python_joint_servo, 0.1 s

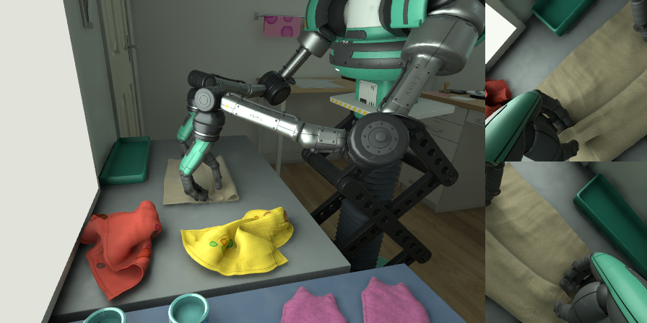R joints 36 20 -36 92 26 -94 28, 482 -119 751, -44 -6 -90, 89 9 -44, 22, tips 15 29 124, 21 66 125, 4 65 125, -13 66 122, -28 67 109. L joints 37 15 -37 89 24 -94 29, 484 82 746, -44 5 -90, -89 10 44, 22, tips 15 -28 124, 21 -65 125, 4 -66 125, -13 -66 122, -28 -67 110. Torso joints 238. Base. Camera 562 718 1089, -22 -89 -39, -97 23 2
right.servo_j([0.620, 0.353, -0.622, 1.609, 0.461, -1.646, 0.493])
right.gripper.move(0.022)
right.move_thumb(0.015, 0.029, 0.124)
right.move_index(0.021, 0.066, 0.125)
right.move_middle(0.004, 0.065, 0.125)
right.move_ring(-0.013, 0.066, 0.122)
right.move_little(-0.028, 0.067, 0.109)
left.servo_j([0.641, 0.262, -0.652, 1.547, 0.417, -1.641, 0.511])
left.gripper.move(0.022)
left.move_thumb(0.015, -0.028, 0.124)
left.move_index(0.021, -0.065, 0.125)
left.move_middle(0.004, -0.066, 0.125)
left.move_ring(-0.013, -0.066, 0.122)
left.move_little(-0.028, -0.067, 0.110)
torso.move(0.238)
base.move(0.000, 0.000, 0.000)

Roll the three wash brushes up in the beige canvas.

right.servo_j([0.618, 0.355, -0.622, 1.613, 0.459, -1.642, 0.493])
right.move_thumb(0.015, 0.028, 0.125)
right.move_index(0.021, 0.066, 0.126)
right.move_middle(0.004, 0.065, 0.126)
right.move_little(-0.027, 0.068, 0.109)
left.servo_j([0.640, 0.263, -0.653, 1.550, 0.413, -1.638, 0.513])
left.gripper.move(0.023)
left.move_index(0.021, -0.067, 0.125)
left.move_little(-0.027, -0.068, 0.110)
